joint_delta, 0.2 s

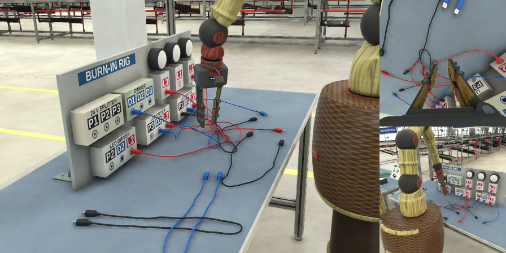R joints 3 8 43 100 -27 27 95, 521 -79 126, 7 -21 -98, 96 28 1, 30. Torso joints 276. Camera 572 1162 558, 1 -94 -35, -100 1 -4

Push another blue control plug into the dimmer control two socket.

R428520514464522534644500
